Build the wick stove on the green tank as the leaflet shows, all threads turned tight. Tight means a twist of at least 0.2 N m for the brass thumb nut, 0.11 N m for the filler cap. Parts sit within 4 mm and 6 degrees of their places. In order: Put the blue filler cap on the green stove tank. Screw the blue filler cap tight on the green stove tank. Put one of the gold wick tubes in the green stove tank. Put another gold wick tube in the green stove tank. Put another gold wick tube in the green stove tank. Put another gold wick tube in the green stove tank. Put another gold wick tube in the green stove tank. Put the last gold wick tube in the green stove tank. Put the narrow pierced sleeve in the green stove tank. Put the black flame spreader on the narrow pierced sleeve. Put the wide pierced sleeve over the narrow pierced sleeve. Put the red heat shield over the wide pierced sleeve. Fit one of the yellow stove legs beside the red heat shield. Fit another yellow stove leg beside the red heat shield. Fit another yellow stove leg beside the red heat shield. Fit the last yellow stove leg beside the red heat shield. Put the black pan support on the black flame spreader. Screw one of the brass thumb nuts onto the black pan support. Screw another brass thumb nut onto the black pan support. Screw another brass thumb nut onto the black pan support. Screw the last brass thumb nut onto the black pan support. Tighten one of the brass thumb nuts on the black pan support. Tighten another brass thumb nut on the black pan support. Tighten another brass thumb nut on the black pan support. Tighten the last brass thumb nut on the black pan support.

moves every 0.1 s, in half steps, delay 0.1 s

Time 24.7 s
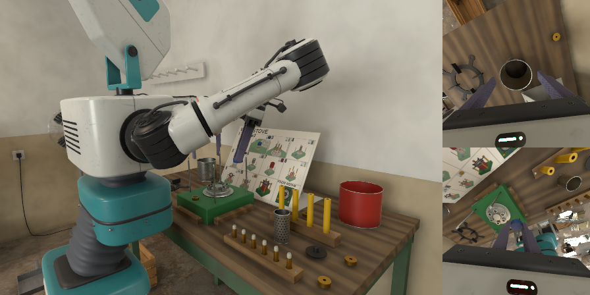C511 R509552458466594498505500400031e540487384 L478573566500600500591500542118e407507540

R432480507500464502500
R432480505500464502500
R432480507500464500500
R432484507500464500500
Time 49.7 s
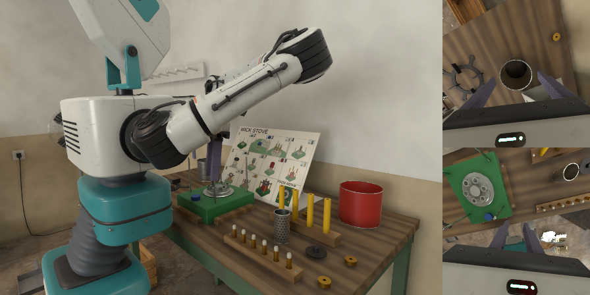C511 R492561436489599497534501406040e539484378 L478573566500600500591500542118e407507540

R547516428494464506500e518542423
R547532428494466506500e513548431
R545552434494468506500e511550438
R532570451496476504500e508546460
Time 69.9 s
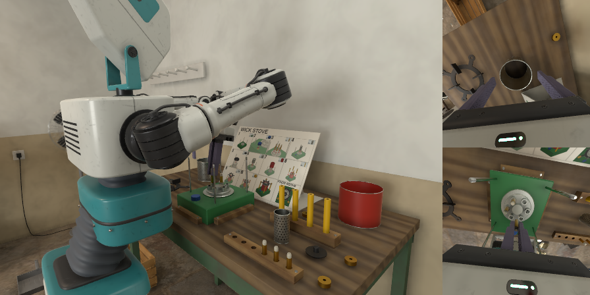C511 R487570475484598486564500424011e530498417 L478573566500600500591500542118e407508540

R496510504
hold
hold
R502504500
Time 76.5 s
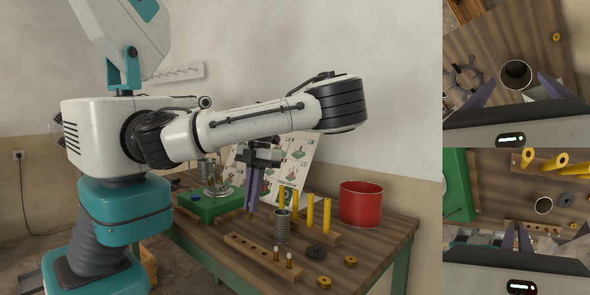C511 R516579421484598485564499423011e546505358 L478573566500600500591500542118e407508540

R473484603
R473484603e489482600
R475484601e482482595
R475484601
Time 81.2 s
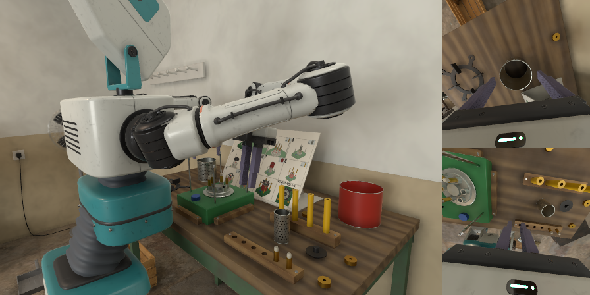C511 R517566428484598487564501423024e546500367 L478573566500600500591500542118e407507540

R531512397e479522391
R533514397
R533518397498500500500
R531532403
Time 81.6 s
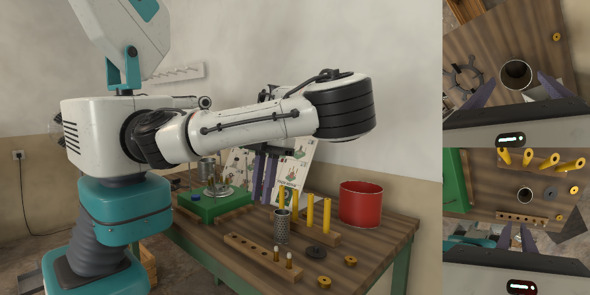C511 R523569405484598487564501423024e541507342 L478573566500600500591500542118e407508540

R526554413
R519574433
R514586459
R507580480
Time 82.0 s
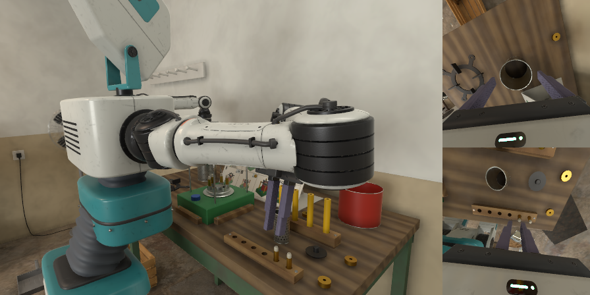C511 R528582388484598487564501423024e531517323 L478573566500600500591500542118e407508540

R502562492
R502536498
R502514502
R500502502
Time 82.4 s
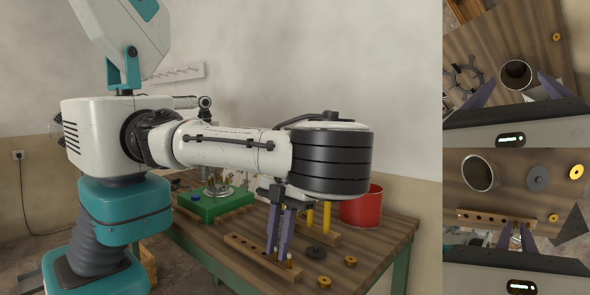C511 R529594386484598486564500423024e530520321 L478573566500600500591500542118e407507540

hold
hold
R500500500500500500476
hold
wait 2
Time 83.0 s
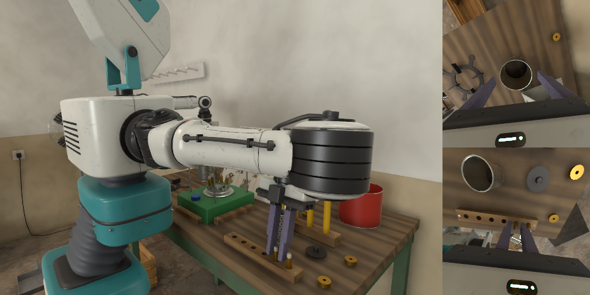C511 R529594387484598487564500423023e530520322 L478573566500600500591500542118e407507540

hold
hold
R500488500
R500466500
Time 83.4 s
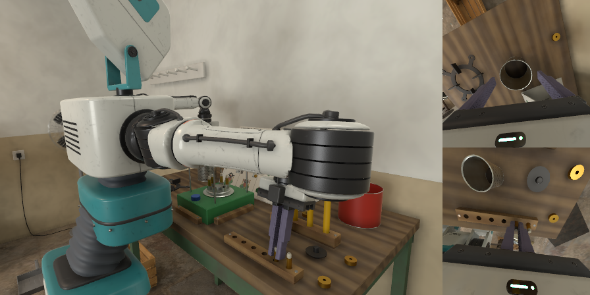C511 R529594386484598486564500423011e530520322 L478573566500600500591500542118e407507540

R493450516
R482446541
R469456567e545464566
R460472586e552458587
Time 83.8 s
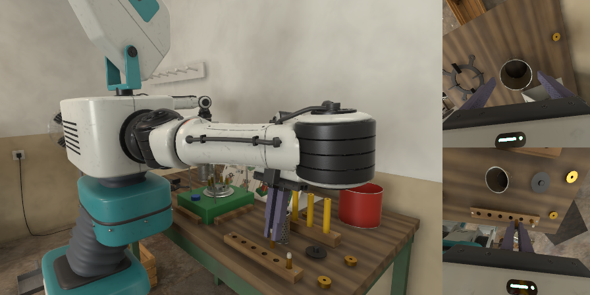C511 R526583393484598487564500423011e533518325 L478573566500600500591500542118e407507540

R455482596e549460600
R455484598e541466608
R455484598e531468610
R453484598e521470611
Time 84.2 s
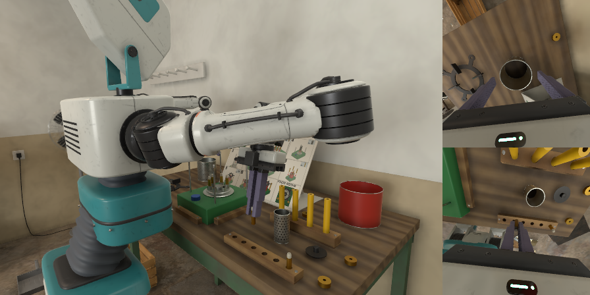C511 R517579413484598486564499423011e544509347 L478573566500600500591500542118e407507540

R453484600e511474613
R455484600e501478614
R455484598
R455484598
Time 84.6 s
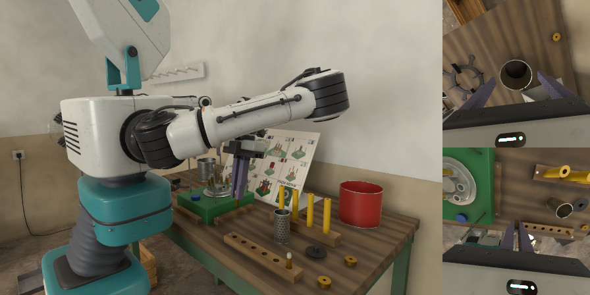C511 R507575435484598485564499423011e547502373 L478573566500600500591500542118e407507540

R455484598
R455484598
R455484596
R458484592
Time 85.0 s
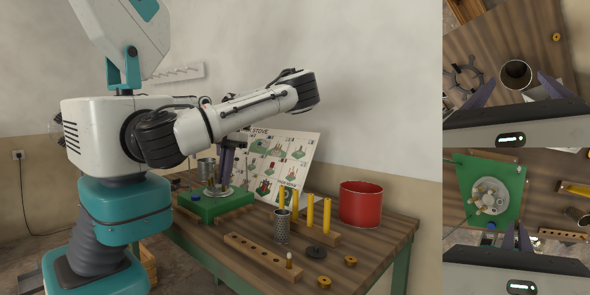C511 R497572457484598486564499423011e542500397 L478573566500600500591500542118e407507540

R466494575
R480510545
R493516522
hold
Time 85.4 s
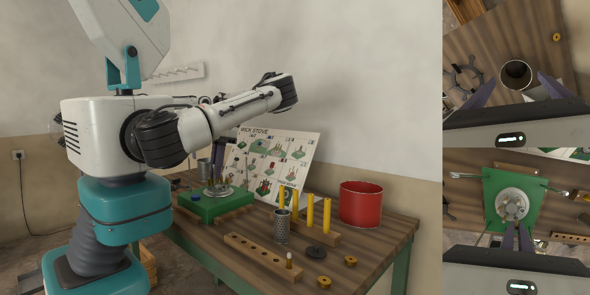C511 R491572471484598486564499423011e534500412 L478573566500600500591500542118e407507540

hold
R500500500
hold
R500502500
R500504500
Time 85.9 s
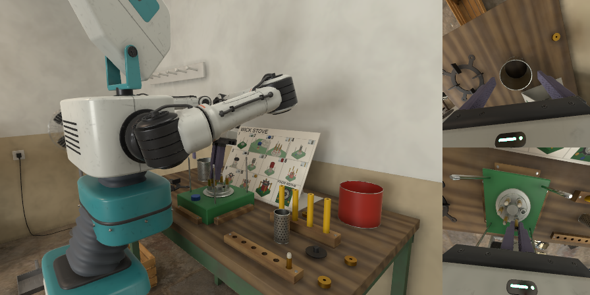C511 R491572471484598487564500423011e534501413 L478573566500600500591500542118e407507540

R500508500
R500514500
R500516500
R500516500
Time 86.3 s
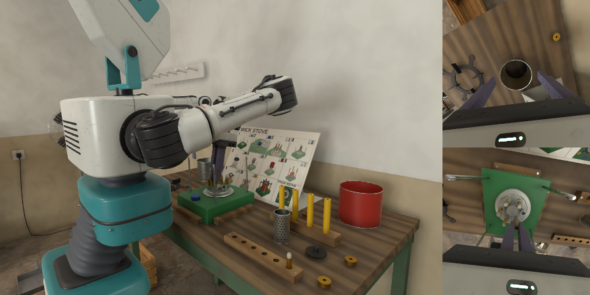C511 R491575471484598486564500423011e534502413 L478573566500600500591500542118e407507540

R500516500
R500516500
R500512500
hold
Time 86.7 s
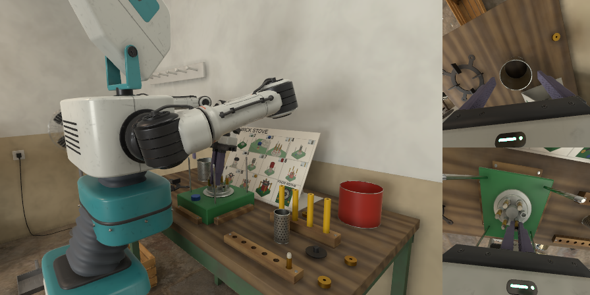C511 R491578471484598486564500423011e535503414 L478573566500600500591500542118e407507540

hold
R500502500500500500513
hold
hold
hold
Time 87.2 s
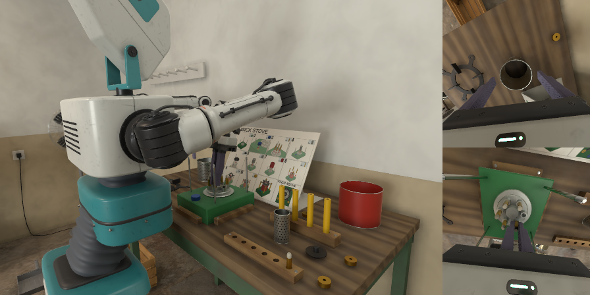C511 R491578471484598486564500423021e535504414 L478573566500600500591500542118e407507540

hold
hold
R500488500
R500470500
R504448494e499466486
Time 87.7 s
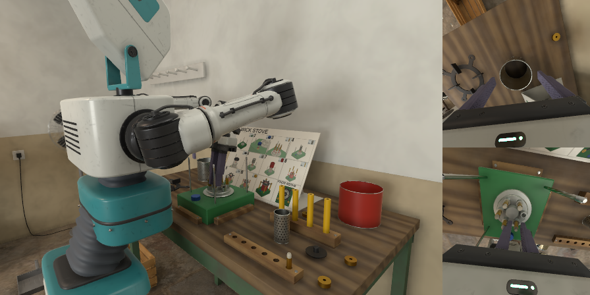C511 R491577471484598486564500423024e535503414 L478573566500600500591500542118e407507540

R509430484
R518434465502500498500
R531460439502500496500
R540484420502500496500
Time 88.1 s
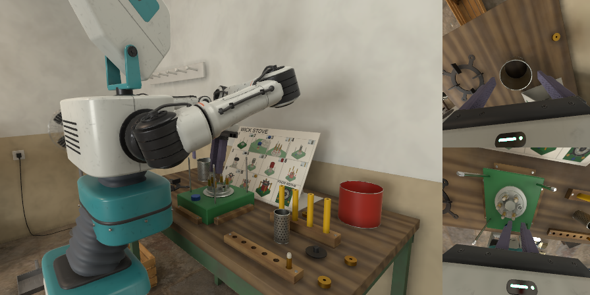C511 R493564467485598487564500423024e535496408 L478573566500600500591500542118e407507540

R542500412504500496500
R544508410504500496500
R546512408502500496500
R546512408502500496500
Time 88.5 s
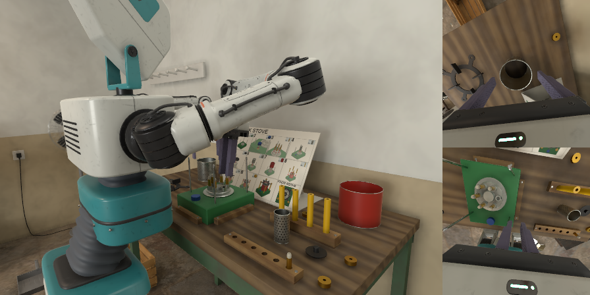C511 R502563449488599491564501423024e543495387 L478573566500600500591500542118e407507540

R546512408502500494500
R546512408500500494500
R544510408500500496500
R546510408502500496500e481528385
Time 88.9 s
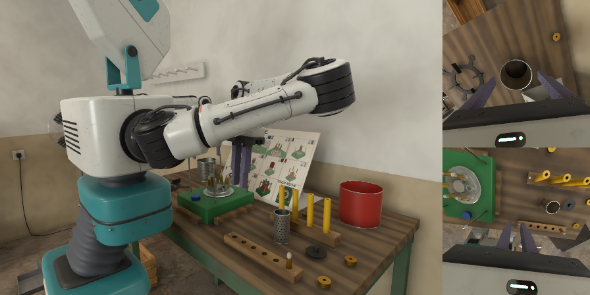C511 R512566428492599494564500423024e545500363 L478573566500600500591500542118e407507540

R546512408502500494500e471530385
R544512410502500494500
R544510408502498496500
R546514408502498496500
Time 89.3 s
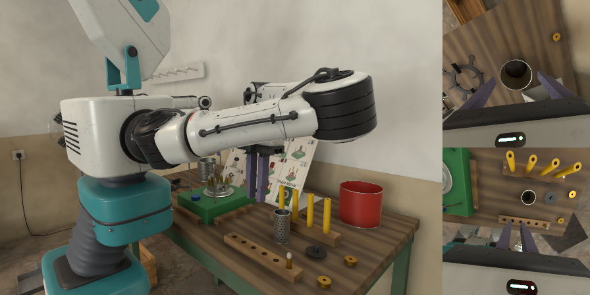C511 R521568408495600497564501423024e539508337 L478573566500600500591500542118e407507540

R546520410502500494500
R542536418500500494500
R537556430500500496500
R529574445500500496500
